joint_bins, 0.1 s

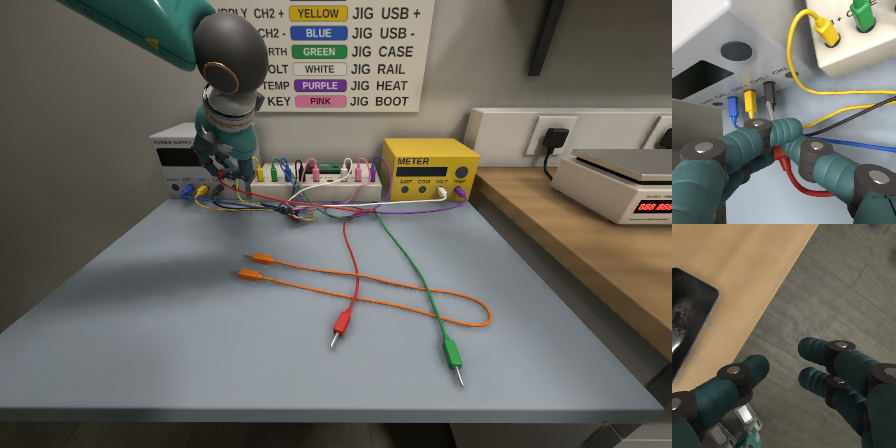R joints 74 85 -57 108 -101 98 -21, 450 -420 230, 14 -31 -94, -51 -84 20, 19, tips 0 -19 146, 12 18 147, -12 17 147. L joints 89 66 -103 103 -130 82 -19, 527 402 101, 37 59 -72, 17 -80 -57, 0, tips 0 7 144, 12 3 142, -12 -12 147. Torso joints 485. Base. Head 24 31. Camera 190 37 264, 78 35 -52, 41 -91 0

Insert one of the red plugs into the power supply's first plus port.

128 128 128 128 128 128 128 39 128 128 128 128 128 128 128 128 128 123 123 122 122 116 123 123 0 128 128 128 128 128 128 128 129 127 128 128 128 128 128 128
